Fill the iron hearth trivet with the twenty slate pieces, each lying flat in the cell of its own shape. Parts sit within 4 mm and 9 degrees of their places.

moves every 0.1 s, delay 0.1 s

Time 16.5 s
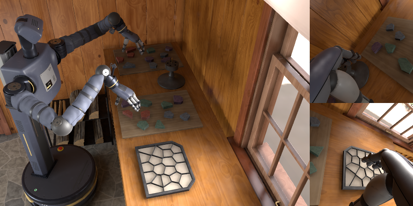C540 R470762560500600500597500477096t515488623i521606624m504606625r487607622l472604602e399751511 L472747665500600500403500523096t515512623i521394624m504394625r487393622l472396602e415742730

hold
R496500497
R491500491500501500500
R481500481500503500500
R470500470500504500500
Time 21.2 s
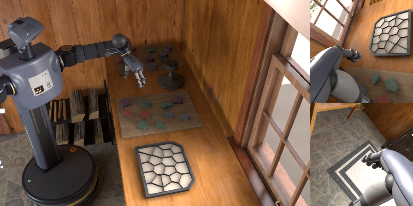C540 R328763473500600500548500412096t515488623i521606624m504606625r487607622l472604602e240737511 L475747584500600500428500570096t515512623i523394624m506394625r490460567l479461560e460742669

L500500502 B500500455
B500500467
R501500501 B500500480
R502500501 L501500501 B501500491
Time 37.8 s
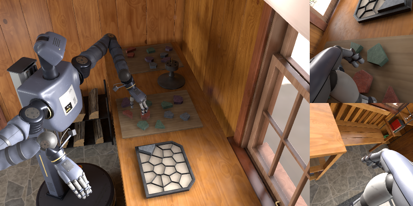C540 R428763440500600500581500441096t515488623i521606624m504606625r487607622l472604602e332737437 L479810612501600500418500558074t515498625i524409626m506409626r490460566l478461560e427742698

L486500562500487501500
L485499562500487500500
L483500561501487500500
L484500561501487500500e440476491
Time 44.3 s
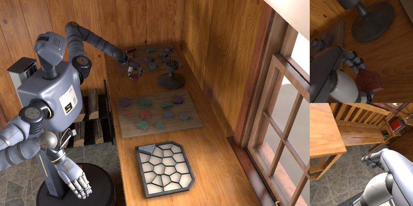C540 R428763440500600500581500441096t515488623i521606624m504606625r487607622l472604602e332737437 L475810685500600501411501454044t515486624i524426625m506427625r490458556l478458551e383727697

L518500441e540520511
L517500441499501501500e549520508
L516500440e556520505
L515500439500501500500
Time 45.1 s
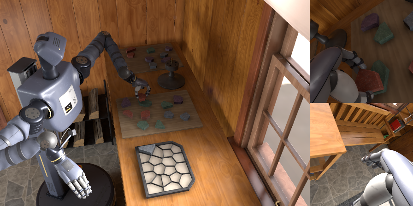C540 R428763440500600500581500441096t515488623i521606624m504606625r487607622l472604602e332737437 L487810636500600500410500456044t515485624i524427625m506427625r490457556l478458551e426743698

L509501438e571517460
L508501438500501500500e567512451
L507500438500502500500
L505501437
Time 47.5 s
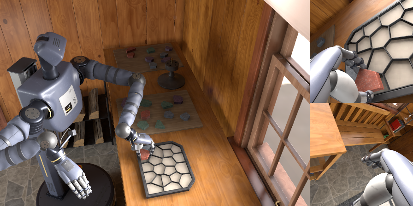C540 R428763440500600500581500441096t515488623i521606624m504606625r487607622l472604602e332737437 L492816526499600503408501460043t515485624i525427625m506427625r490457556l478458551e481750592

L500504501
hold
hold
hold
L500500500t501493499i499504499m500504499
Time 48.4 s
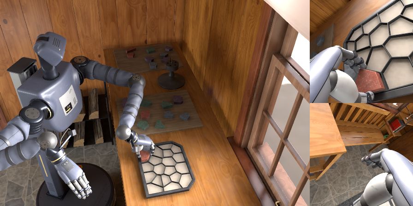C540 R428763440500600500581500441096t515488623i521606624m504606625r487607622l472604602e332737437 L492817526500600503408501460047t515487624i525425625m506425625r490457556l478458551e481751592

L500496500t500508500i500489500m500489500r500501502l500501501
L500494500t500508500i499488500m500488500r500501504l501502505
L500491502t500504500r500503505l500501504
L499489509500499500500r500502506l500501503
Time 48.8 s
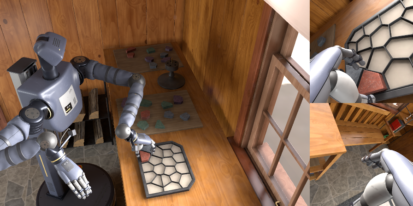C540 R428763440500600500581500441096t515488623i521606624m504606625r487607622l472604602e332737437 L492815527500600503408501460067t515495624i524413625m506413625r490459560l478460555e481749593

L498488518500497500500m501498500r500500504l500500502
L496491535500495500500r500499503e508494529
L494495551500493500500r500500502l500500502e510485540
L493498561500492500500e507471542
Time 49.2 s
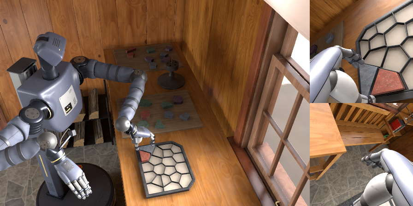C540 R428763440500600500581500441096t515488623i521606624m504606625r487607622l472604602e332738437 L490811541500600503411501454068t515495624i524412625m507411625r490459565l478460557e484745604

L492498564500492500500r500500501l500500502e504471546
L491498565500492500500r500500501e500473547
L491499566500491501500e497481552
L492498565500491501500l501501501e493490555
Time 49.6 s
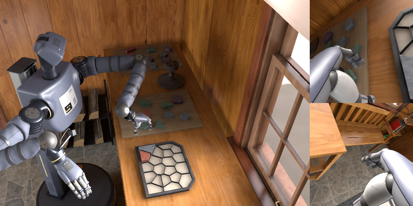C540 R428763440500600500581500441096t515488623i521606624m504606625r487607622l472604602e332737437 L487810565500600502417501445068t515495624i524412625m507411625r490460566l478460559e485736620

L492499566501491500500e489497558
L491500566501491500500e484500561
L492499565500491500500e477501563
L491499565500492501500e469502564
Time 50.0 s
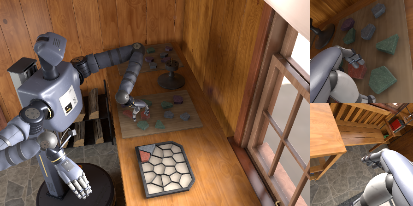C540 R429763440500600500581500441096t515488623i521606624m504606625r487607622l472604602e332737437 L483810597500600502426501432068t515495624i524412625m507411625r490460566l479461559e477734653

L491499565500492501500e459509568
L492500565501491500500e451514567
L492500565501491500500e441515562
L492500564500491500500
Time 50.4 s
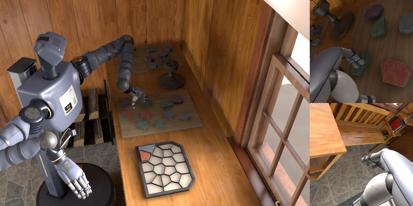C540 R428763440500600500581500441096t515488623i521606624m504606625r487607622l472604602e332737437 L480810622499600502434500425068t515495624i524412625m507411625r490460566l479461559e463737675

L491500564500491500500
L491500565501492499500
L491500566501491499500e416523526
L491500566501491500500
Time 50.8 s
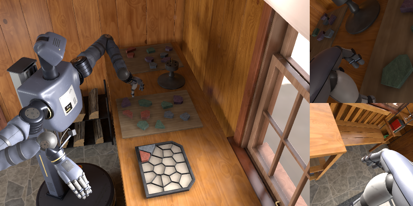C540 R428763440500600500581500441096t515488623i521606624m504606625r487607622l472604602e332737437 L476809654499600501445500416068t515495624i524412625m507411625r490460566l479461559e420750699

L491500565500491500500
L492501564500491500500
L492501565501492499500e449509495
L492501565501492499500
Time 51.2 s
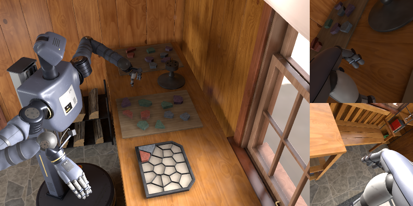C540 R428763440500600500581500441096t515488623i521606624m504606625r487607622l472604602e332737437 L473810682499600501457500410068t515495624i524412625m507411625r490460566l479461559e392754700

L492501564500491499500
L492501564500491500500e477501495
L492501564501492500500e483504495
L492501564501492500500
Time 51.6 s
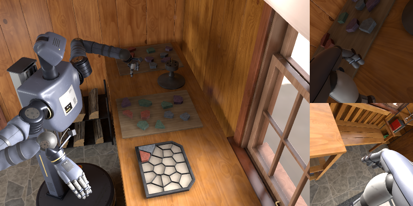C540 R428763440500600500581500441096t515488623i521606624m504606625r487607622l472604602e332737437 L469810711499600500468500405068t515495624i524412625m507411625r490460566l479461559e381755698

L492501564500491499500
L492502564500491499500e502500501
L492502564501491499500e507502502
L493502564501492500500e513503503
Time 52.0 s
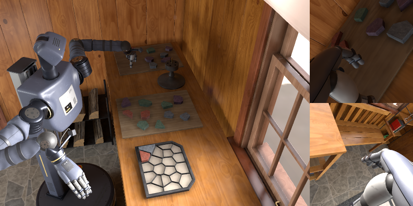C540 R428763440500600500581500441096t515488623i521606624m504606625r487607622l472604602e332737437 L465811739499600500481500402068t515495624i524412625m507411625r490460566l479461559e381755698

L493501564500492500500
L493502564501491499500
L494502562501491499500
L495503554501493500500
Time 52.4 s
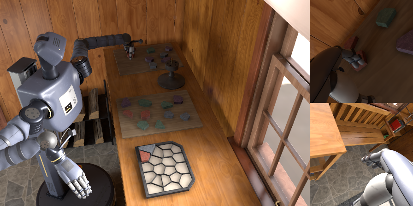C540 R428763440500600500581500441096t515488623i521606624m504606625r487607622l472604602e332737437 L462812767500600499494499400068t515495624i524412625m507411625r490460566l479461559e391755700

L497503544501495500500
L499502530501496500500
L500500517501497500500
L501500508
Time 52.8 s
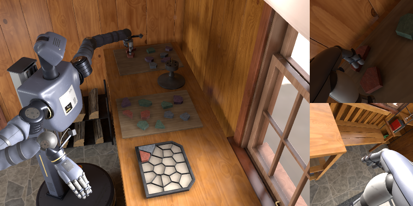C540 R428763440500600500581500441096t515488623i521606624m504606625r487607622l472604602e332737437 L460813782500600500500500400068t515495624i524412625m507411625r490460566l479461559e402754701

hold
hold
hold
hold
hold
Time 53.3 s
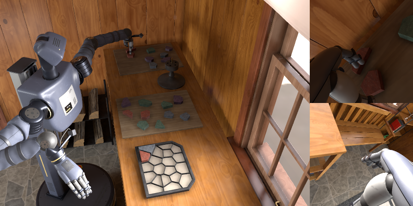C540 R428763440500600500581500441096t515488623i521606624m504606625r487607622l472604602e332737437 L460813782500600500501500400068t515495624i524412625m507411625r490460566l479461559e403754701

L501499499
hold
L501500500
hold
hold
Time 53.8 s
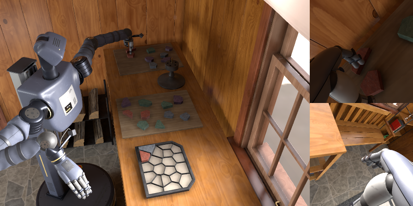C540 R428763440500600500581500441096t515488623i521606624m504606625r487607622l472604602e332737437 L461813782500600500501500400068t515495624i524412625m507411625r490460566l479461559e403754701

hold
L500506500t500495500i500505500m500505500
L500513500
L500516500t500495500i500505500m500505500
L499516500t500495500i500505500m500505500
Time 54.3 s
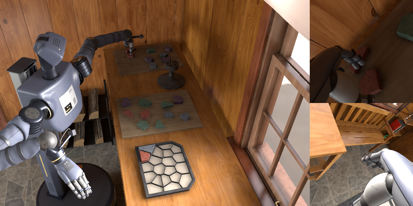C540 R428763440500600500581500441096t515488623i521606624m504606625r487607622l472604602e332737437 L461817782500600500501500400060t515491624i524416625m507416625r490460566l479461559e404755701

L500512500500501499500i500505500m500505500
L500508500t500496500i500505500m500505500
L499504500500500500500t500496500i500505500m500505500
Lt500496500i500501500m500505500
